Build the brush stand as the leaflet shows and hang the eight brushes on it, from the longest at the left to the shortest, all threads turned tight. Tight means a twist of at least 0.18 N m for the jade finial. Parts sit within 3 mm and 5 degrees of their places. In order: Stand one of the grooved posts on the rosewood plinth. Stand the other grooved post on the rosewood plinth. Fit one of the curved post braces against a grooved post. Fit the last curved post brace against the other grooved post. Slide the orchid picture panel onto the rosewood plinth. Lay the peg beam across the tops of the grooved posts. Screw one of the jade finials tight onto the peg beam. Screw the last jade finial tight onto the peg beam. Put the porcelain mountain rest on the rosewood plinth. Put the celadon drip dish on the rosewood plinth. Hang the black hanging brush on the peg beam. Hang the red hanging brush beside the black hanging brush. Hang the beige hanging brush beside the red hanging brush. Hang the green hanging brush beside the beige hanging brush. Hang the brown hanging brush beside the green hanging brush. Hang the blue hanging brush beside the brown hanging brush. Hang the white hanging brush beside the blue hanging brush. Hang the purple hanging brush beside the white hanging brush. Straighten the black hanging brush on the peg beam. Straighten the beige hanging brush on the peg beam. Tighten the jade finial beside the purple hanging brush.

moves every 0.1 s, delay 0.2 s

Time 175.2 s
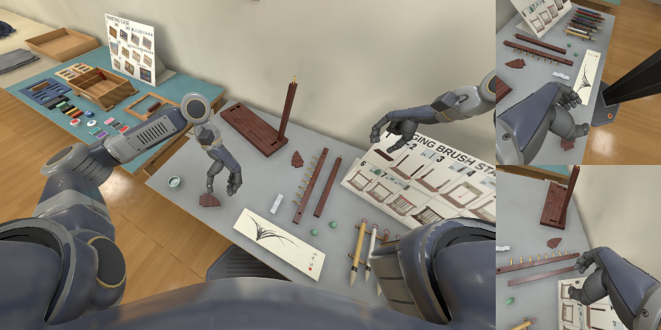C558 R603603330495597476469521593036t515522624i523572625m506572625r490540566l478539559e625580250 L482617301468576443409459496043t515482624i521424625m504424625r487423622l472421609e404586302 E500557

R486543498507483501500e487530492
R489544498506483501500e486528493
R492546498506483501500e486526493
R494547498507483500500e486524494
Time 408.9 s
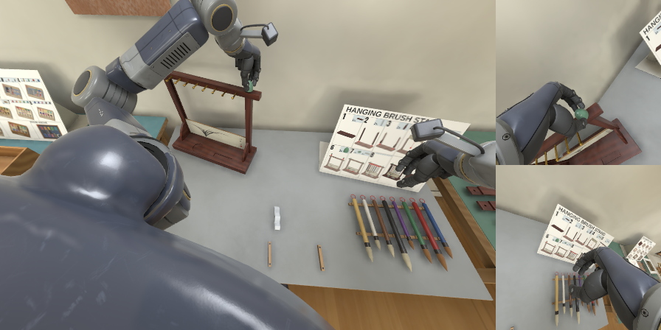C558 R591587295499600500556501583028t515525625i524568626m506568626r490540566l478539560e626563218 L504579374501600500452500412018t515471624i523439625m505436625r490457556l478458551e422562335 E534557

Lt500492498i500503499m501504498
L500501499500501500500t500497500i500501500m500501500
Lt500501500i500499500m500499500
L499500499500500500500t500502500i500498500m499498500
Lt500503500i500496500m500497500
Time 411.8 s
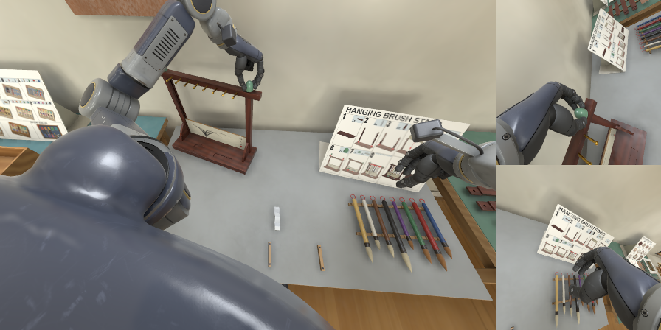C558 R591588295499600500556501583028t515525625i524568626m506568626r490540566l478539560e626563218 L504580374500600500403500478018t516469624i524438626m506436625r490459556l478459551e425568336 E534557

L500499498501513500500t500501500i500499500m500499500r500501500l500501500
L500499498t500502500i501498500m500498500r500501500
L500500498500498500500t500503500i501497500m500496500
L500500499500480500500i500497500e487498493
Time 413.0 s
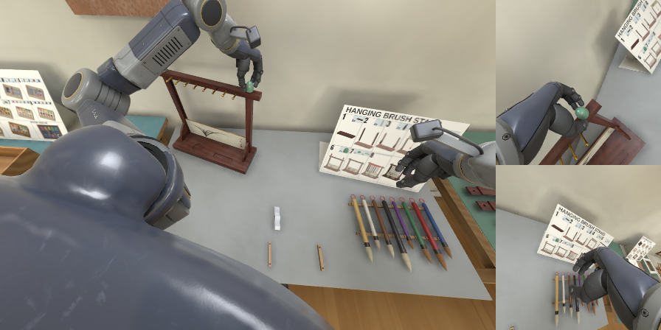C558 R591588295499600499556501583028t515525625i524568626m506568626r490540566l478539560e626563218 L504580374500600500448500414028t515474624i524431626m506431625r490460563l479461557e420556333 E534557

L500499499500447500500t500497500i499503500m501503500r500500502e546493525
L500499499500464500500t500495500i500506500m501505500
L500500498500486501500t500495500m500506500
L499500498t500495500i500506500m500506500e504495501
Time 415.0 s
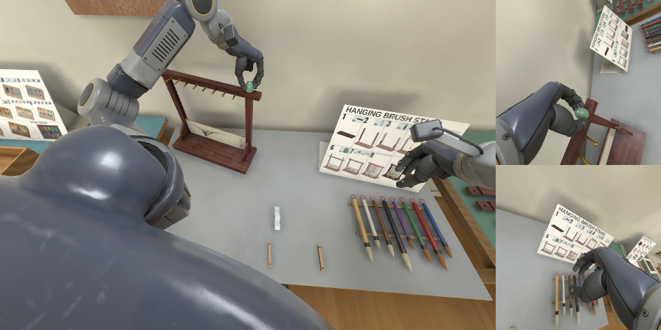C558 R591588295499600499556501583028t515525625i524568626m506568626r490540566l478539560e626563218 L504580374500600500404500474018t515470624i524437625m506437625r490459557l478459552e424568335 E534557

L500499499500516500500t501500500i500499500m500500499r501501500l500501500
L500499498t500502500i500498500m500498500
Lt500503500i499497500m500497500
Lt500503500i500496500m500496500
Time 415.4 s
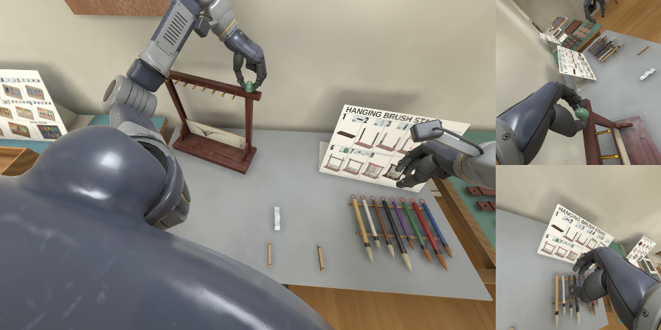C558 R591588295499600499556501583028t515525625i524568626m506568626r490540566l478539560e626563217 L504580374500600500402500518021t516472624i524436625m506436625r490459557l478459552e430568339 E534557

Li500497500
L500500499t500501500i500498500r500501502l500500502
Lr499500505l501501505
Lr499500505
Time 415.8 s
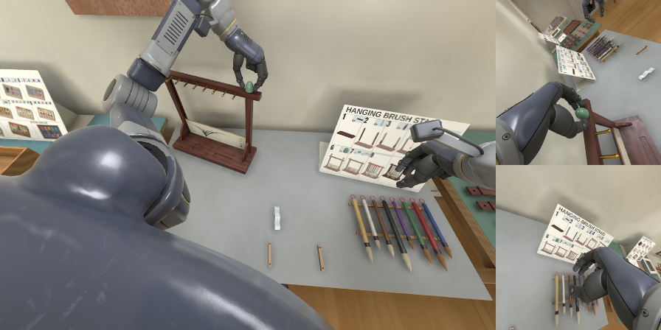C558 R591587295499600500556501583028t515525625i524568626m506568626r490540566l478539560e626563218 L504580374500600500402500518028t516475624i524432625m507432625r491460557l478459552e430568339 E534557

L499499498500484500500r500500503l500500502e489499494
L499499499500462500500r500500502l500500502
L499499499501449500500r500500502e474494484
L500499498501446500500r500500502
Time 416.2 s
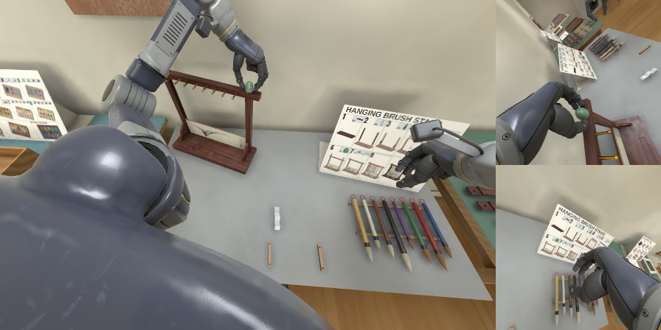C558 R591588295499600499556501583028t515525625i524568626m506568626r490540566l478539560e626563217 L504580374500600500400500508028t516475624i524431625m507432625r490460562l479460556e428568338 E534557

L500499498500447500500r500500502l500500502
L501499499500448499500r500500502e496473498
L501499499500448499500
L500499498500447499500
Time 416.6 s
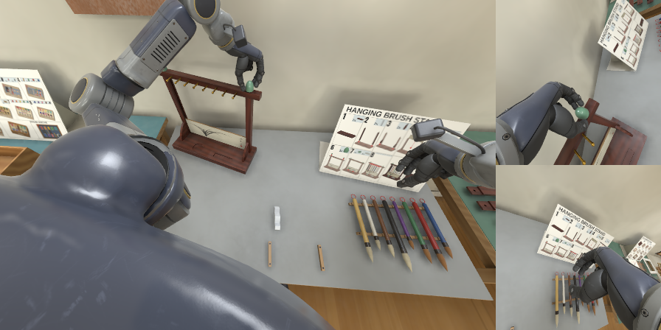C558 R591587295499600500556501583028t515525625i524568626m506568626r490540566l478539560e626563218 L504579374499600500423499436028t516475624i524431625m506432625r490460564l478460558e419563333 E534557

L500499499500446500500
L500499499500446500500t499499500i500501500l501501500e545483523
L501499499500460500500t499495500i500505500m500505500
L501499499500482500500t500495500i500505500
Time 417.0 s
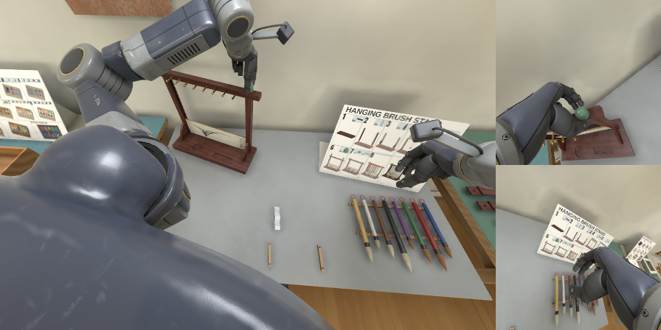C558 R591588295499600499556501583028t515525625i524568626m506568626r490540566l478539560e626563218 L504580374500600500503500400028t515475624i524431625m506432625r490460566l478460559e431549339 E534557

Lt500495500i500505500m500505500
Lt500501500m500499500
Lt501494498i500503499m500502499
Lt501487496i499505498m500505498r500500497l500500498
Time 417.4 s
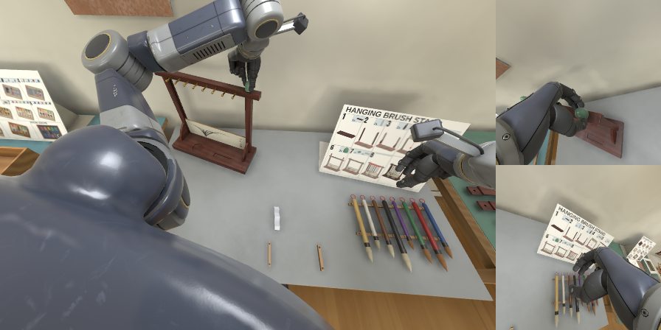C558 R591587295499600499556501583028t515525625i524568626m506568626r490540566l478539560e626563218 L504579374500600501529500404021t515472625i524436626m507435625r490460566l479461559e435548341 E534557

L500500499t501485496i499506498m499506498
Lt501489497i499505498m499505498r500500497l501500497
L499499498500514500500r500500497
L499500498500536500500r500500497l501499497
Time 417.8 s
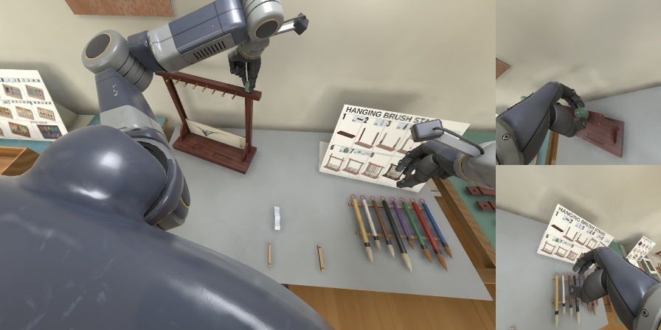C558 R591587295499600500556501583028t515525625i524568626m506568626r490540566l478539560e626563218 L504579374500600500528500404019t515470624i524436625m506436625r490460564l479461558e436548341 E534557

L499500499500549500500i499506499r500500497
L499499499500553500500r500500497l500500498e469527483
L499500499500554500500t500487496i499507498m500506498r500499497l500500498
L500500500500554500500t500486496i499508498
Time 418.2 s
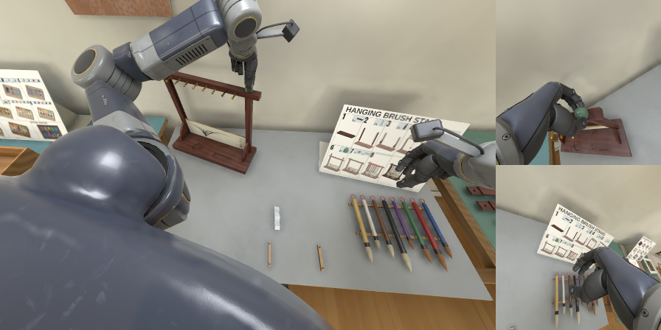C558 R591587295499600500556501583028t515525625i524568626m506568626r490540566l478539560e626563218 L504580374500600500484500401019t516470624i524436625m506436625r491460560l480460554e426555337 E534557

L500499500500554499500t500485496m500507498l500499499
L500500499500554499500r499499499l500499499e511518506
L500500499500554500500
L500500499500554500500t500486496m500506498
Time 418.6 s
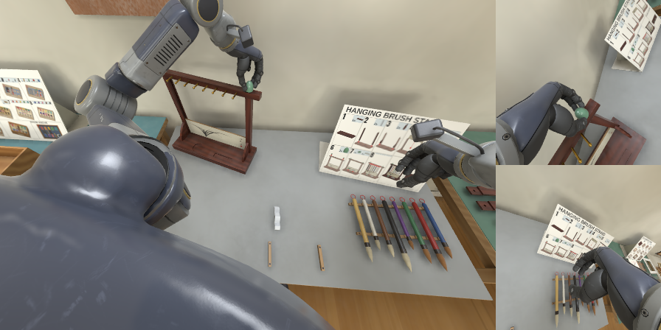C558 R592587295499600500556501583028t515525625i524568626m506568626r490540566l478539560e626563218 L504579374499600500417499444019t515470624i524437625m506436625r491459557l479460552e421567334 E534557

L500500499501540499500t500493498i499503499m500503499e521496513
L500499499501518500500t500501500i500499500m500499500r501500500
Lt500502500i500498500m500498500
L499500498500501500500t500503500i500498500m500497500
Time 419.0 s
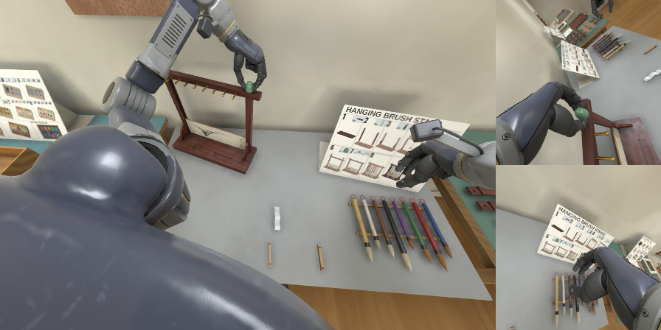C558 R591588295499600499556501583028t515525625i524568626m506568626r490540566l478539560e626563218 L504580374500600500401500514019t515471624i524437626m506436625r490459557l479459552e429569339 E534557

L499500498500486500500t500503500i500497500m500497500
L500500499500464500500t500502500
L500499499500450500500i500497500r499500503l500500503
L500498498501447500500m500499500r499501504l500501503e479490487
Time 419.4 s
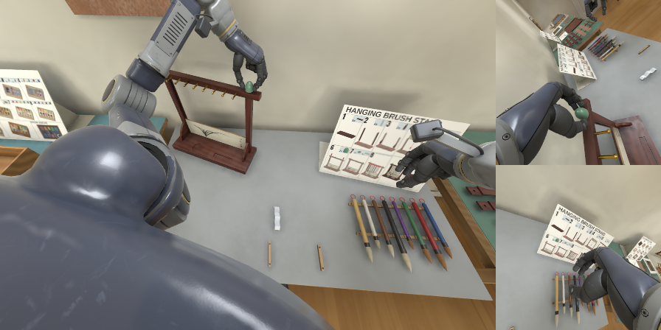C558 R591588295499600500556501583028t515525625i524568626m506568626r490540566l478539560e626563218 L504580374500600500400500510025t515474624i524434626m506433625r491459557l479459552e428569338 E534557

L500499498501447500500i500499500
L500500499500446499500r500500505l500501504e496473499
L501499499500446499500r500500504
L501499499500446499500r500500504l500500504
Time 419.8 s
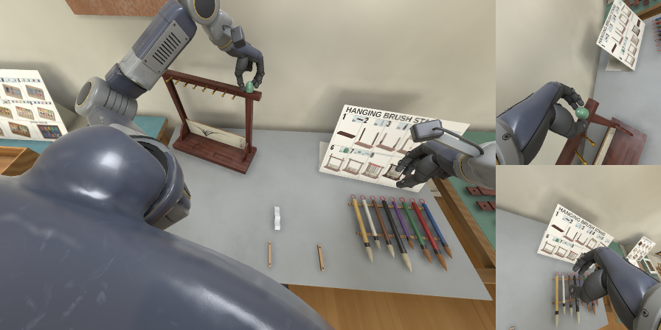C558 R591587295499600500556501583028t515525625i524568626m506568626r490540566l478539560e626563218 L504580374499600500422499437028t515475624i524431626m506431625r490460560l478460555e420565333 E534557

L501499499500446500500e530468517
L500499499500446500500i500502500m501501500e542477521
L500498499500460500500t500496500i500506500m501505500r500500501
L500499498500482500500i500506500
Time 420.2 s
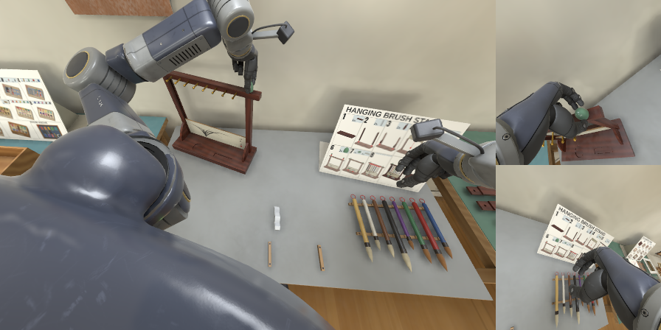C558 R591587295499600499556501583028t515525625i524568626m506568626r490540566l478539560e626563218 L504580374500600500492500400029t515475624i524431626m506431625r490460565l478461559e427552337 E534557

L499500498t500496500i500506500m500505500
Lt500501500i500506500m499500500
Lt500495499i499503499m500502499
Lt501488497i499504498m500505498r500500497l501500498
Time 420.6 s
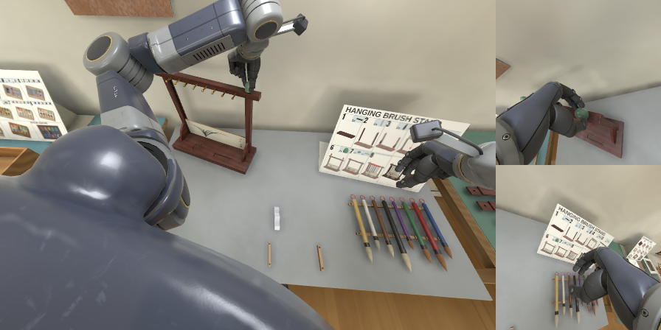C558 R591588295499600500556501583028t515525625i524568626m506568626r490540566l478539560e626563218 L504580374500600501528501404021t515473625i524437626m507436626r490460566l478461560e435549341 E534557

Lt501487497
Lt501491498m500504499r500500497l501500497
L499500499500514500500t501490497i499505498m499505498r500500497e488503495
L499500499500536500500r500500497l501500498e470509486
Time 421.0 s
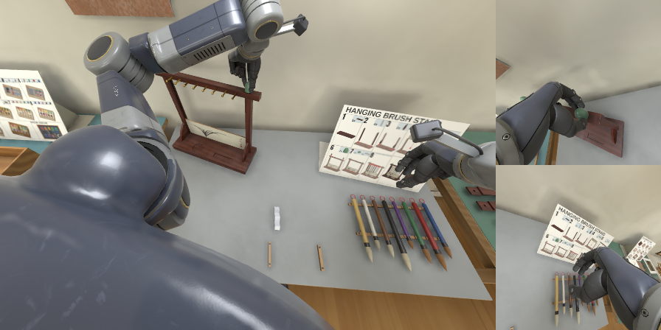C558 R591588295499600499556501583028t515525625i524568626m506568626r490540566l478539560e626563218 L504580374500600500528500404019t515471624i524437625m507436625r490460564l479461558e436549341 E534557

L499500498500549500500t501489497r500500497l500500498
L499500498500553500500t500487496i499506498m500505498r500500497l500500498e469527483
L499499499500554500500t500486496i499507498m500506498l500500498
L500499500500554499500r500499498l500499498
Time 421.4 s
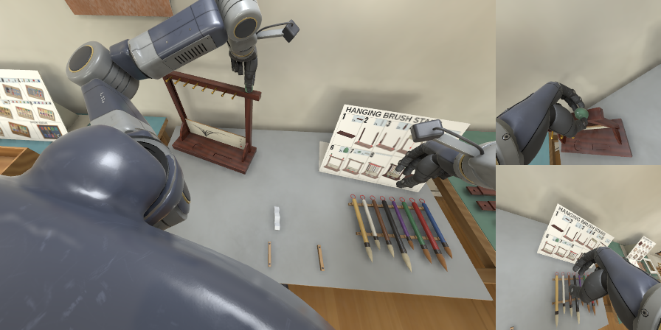C558 R591587295499600500556501583028t515525625i524568626m506568626r490540566l478539560e626563218 L504580374499600500474500404018t516471624i524437625m506437625r490460560l479460555e422556335 E534557

L500500500500554499500t499486496r500499498l500499498e500527499
L500500499500554499500
L500500499500554500500e517509511
L500500499500554500500t499487496r499499499l500499499e524496516
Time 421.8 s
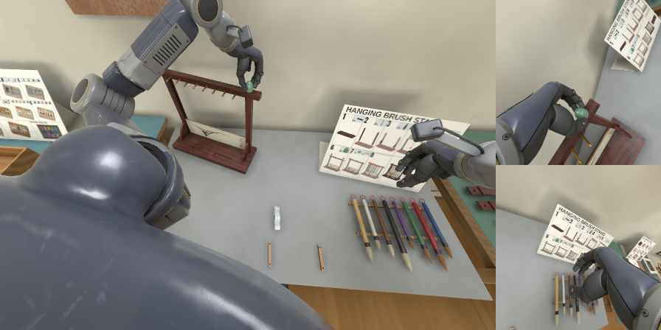C558 R592587295499600500556501583028t515525625i524568626m506568626r490540566l478539560e626563218 L504580374499600500417499444018t516470624i524438625m506437625r490459558l479460552e420565333 E534557

L500499499500540500500t499494498i499503499m500503499r500499500
L500499499500518499500t500501500i500499500m500499500r500500501l500500501
L500499499501505500500t500501500i500498500m500498500r500501501l500501501
Lt500502500i500497500m500497500
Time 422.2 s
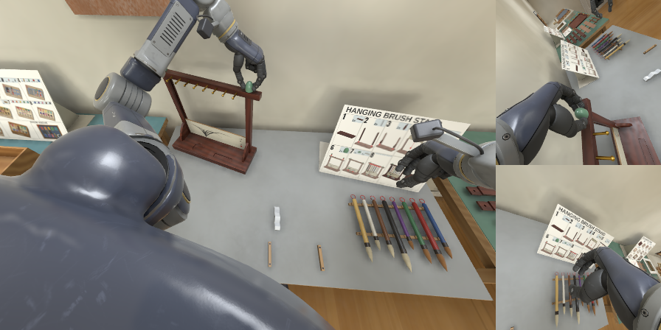C558 R591587295499600499556501583028t515525625i524568626m506568626r490540566l478539560e626563218 L504580374500600500401500514018t516471624i524437625m506437625r490459557l478459551e428566338 E534557

Lt500502500i500497500m500497500
L500500499500499500500i500498500
Li500498500m500498500r500500502l501500502
Lt499501500i500498500r500500504
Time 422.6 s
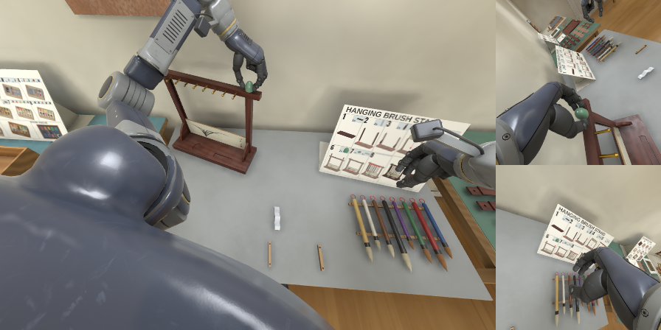C558 R591587295499600500556501583028t515525625i524568626m506568626r490540566l478539560e626563218 L504580374500600500402500519024t516473624i524434625m506434625r490460558l478460552e429566339 E534557

L499499498m501499500r500501504l501501505
L499498498r500500505l500501504
L500498498500486500500l500501504
L500499499500464500500r500499503l500500502e477499486
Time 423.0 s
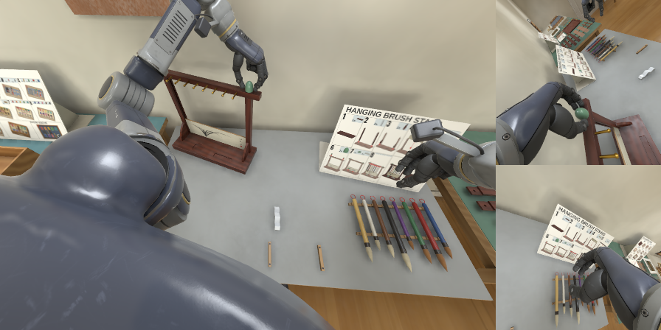C558 R591587295499600499556501583028t515525625i524568626m506568626r490540566l478539560e626563218 L504580374500600500402500518028t516474624i524432625m506432625r490460561l479460555e429567339 E534557

L499499498500451500500m500499500
L499499498500448500500l500500501
L500499498500448499500
L501499499500449499500e495472496
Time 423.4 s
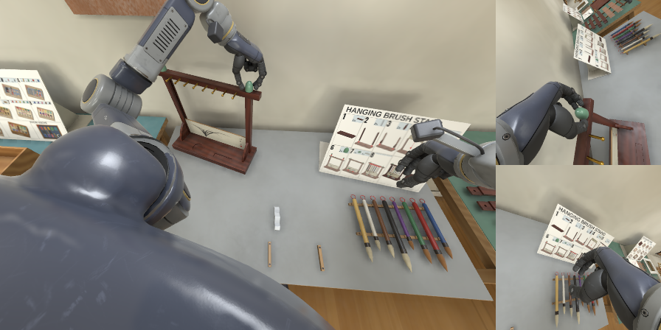C558 R591587295499600499556501583028t515525625i524568626m506568626r490540566l478539560e626563218 L504580374499600500404499473028t515475624i524432625m507432625r490460565l479461559e421565334 E534557

L501500499500448500500
L501500499500447500500
L501499499500446500500e533478520
L500498499500446500500e547495527
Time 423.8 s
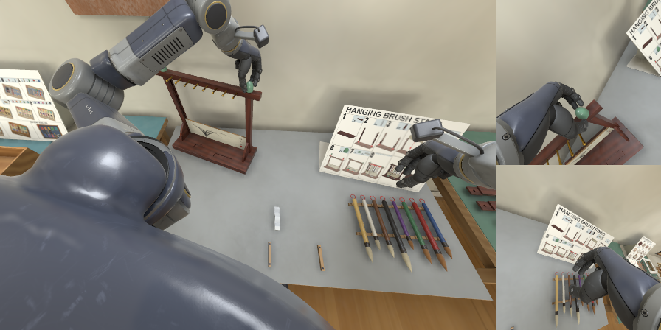C558 R592587295499600499556501583028t515525625i524568626m506568626r490540566l478539560e626563218 L504580374499600499451499413028t515475624i524432625m507431625r490459566l478461560e419555332 E534557

L500499499501456500500t500497500i500504500m500504500
L500500498500477500500
Lt500497500i500504500m500504500
Lt499497500i500504500m500504500
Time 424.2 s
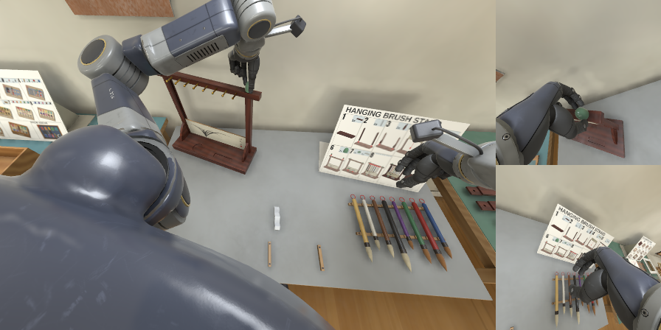C558 R591588295499600499556501583028t515525625i524568626m506568626r490540566l478539560e626563218 L504580374501600500523500403027t515474624i524432625m507432625r490459566l478461560e434550341 E534557

Lt499502500i500504500m500504500
Li500502500m500499500
Lt500494499m500501499l501500499
Lt501488497i499504498m500504498r500500497l501500497
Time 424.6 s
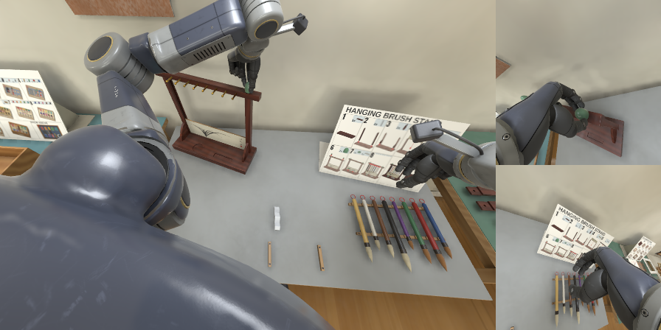C558 R591588295499600500556501583028t515525625i524568626m506568626r490540566l478539560e626563218 L504580374501600500529500404021t515473624i524437625m507436625r490459566l478461560e436549341 E534557

L500499499500510500500t501484496i499507497m499507497
L500499499500531500500r500500497l501500497e473502487
L499500499500548500500m500507498r500500497l500500498e461510480
L498499498500553500500m500507498l500500498
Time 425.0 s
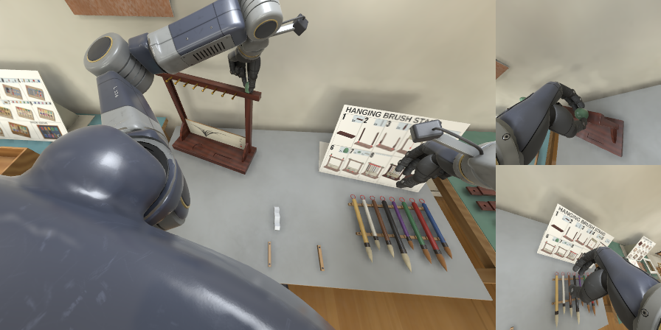C558 R591588295499600499556501583028t515525625i524568626m506568626r490540566l478539560e625563218 L504580374500600499517499401018t515470624i524438625m506437624r490460563l479461557e430550339 E534557

L499499498500553499500r500500497l500500498e474531485
L500500500500553499500l500499498
L500499500501553499500r500499497l500499498
L500499499500553499500
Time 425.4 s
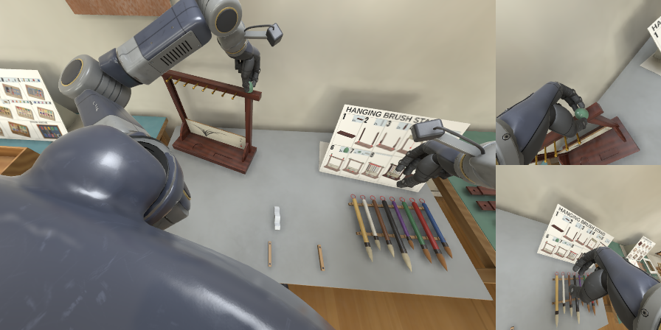C558 R592587295499600500556501583028t515525625i524568626m506568626r490540566l478539560e626563218 L504580374499600499451499413018t515471624i524438625m506437625r490460560l479461555e420558334 E534557

L499500499500553499500r499499498l500499498e517514511
L500500499500554499500
L500499499501546499500t500492498i499504499m500504498
L500499499501525500500t500499500i500501500m500501500r501500501l500501501
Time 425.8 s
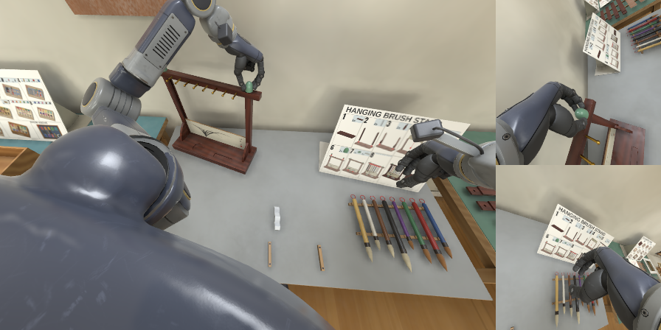C558 R591587295499600500556501583028t515525625i524568626m506568626r490540566l478539560e626563218 L504580374500600499401500485018t516470624i524438625m506437625r490459557l478459552e426568337 E534557

Lt500501500i500499500m500499500
L499499498500501500500t500502500i500498500m500497500
L499500498500492500500t499503500i500497500m500497500e493499496
L500500499500471500500
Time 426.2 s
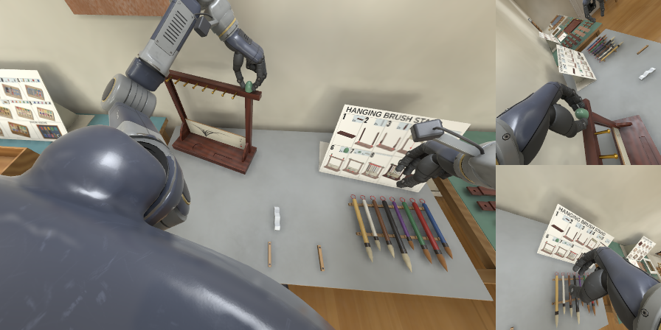C558 R591587295499600499556501583028t515525625i524568626m506568626r490540566l478539560e626563218 L504579374500600500401500517021t516472624i524437625m506436625r491459558l478460552e429568339 E534557

L499500499500453500500t500501500i500498500m500498500r500501501l501500501
L499499498500447500500i500498500m500498500r499500503l500500503e475490484
L500498498500447500500i500498500r499500504l500501503
L501499499500448500500t500501500i500498500m500499500r499500502
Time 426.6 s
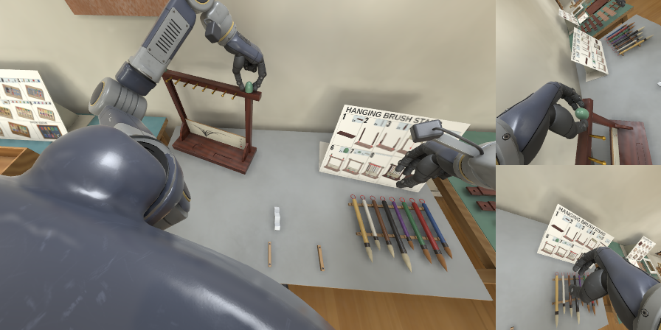C558 R591588295499600499556501583028t515525625i524568626m506568626r490540566l478539560e626563217 L504580374500600500402499478026t515475624i524434625m506433625r491459558l478460553e423568335 E534557

L501499499501448500500r500500502l500500502
L501499499500447500500r500500502l501500502e516467510
L501499499500446499500
L500499499501446500500r500500502l500500502e540482522
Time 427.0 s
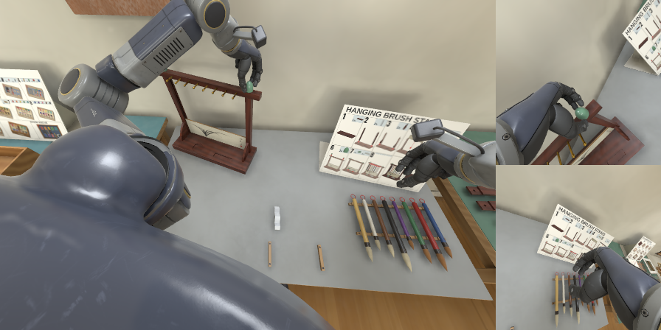C558 R592587295499600499556501583028t515525625i524568626m506568626r490540566l478539560e626563218 L504580374499600500456499410028t515475624i524432625m506432625r490459562l478461556e421554334 E534557

L500499499501453500500t500496500i500504500m500505500r500501503l500500502e545497523
L501499498500473500500
L500500498i500504500m500505500
Lt499497500i500504500m500499500
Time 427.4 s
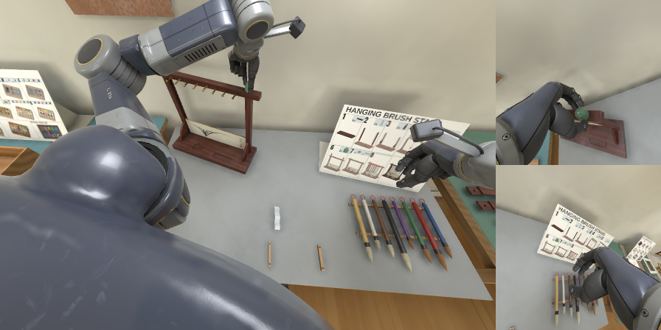C558 R591588295499600499556501583028t515525625i524568626m506568626r490540566l478539560e626563218 L504580374500600501526501403024t516473624i524434625m506434625r490460565l478461559e436550341 E534557

Lt499501500i500504500m500499500
Li500504500
Lt500496499i499501500m500503499
Lt501490498i499501499m500505498r500499498l500500498
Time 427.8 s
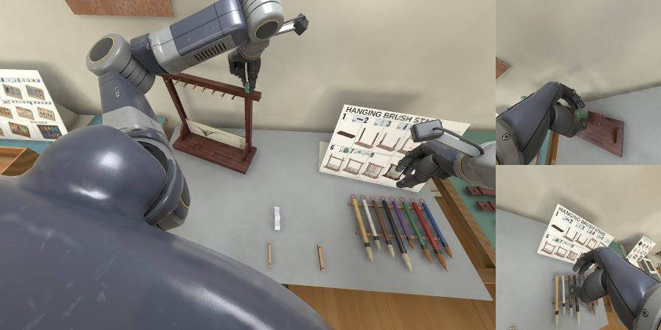C558 R591587295499600500556501583028t515525625i524568626m506568626r490540566l478539560e626563218 L504580374500600500529500404021t515472624i524438625m506434625r490460566l478461559e436550342 E534557

L499500499500507500500t501491498m500504499r500500497l501500497e494499497
L499500499500527500500i499502499r500500497e475500488
L498500499500545500500t500492498i499504499m500504499r500500497l501499497e462509481
L498500498500552500500t499490498i499505499m500505498r500500497
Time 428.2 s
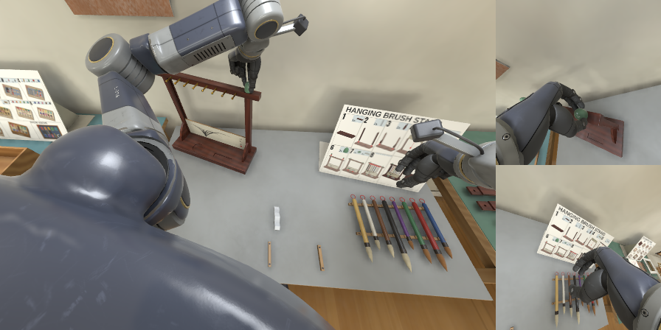C558 R591587295499600499556501583028t515525625i524568626m506568626r490540566l478539560e626563218 L504580374500600500524500403019t516471624i524438625m506436625r490460564l479461558e435550341 E534557

L498500499500554499500t499489497m500506498r500500497l500500498
L499500500500553499500t499487496i499506498r500500497l500500498e483532489
L499500500500552499500m500507497l500499498
L499500500500553500500t498487496i499507498r500499497l500499498
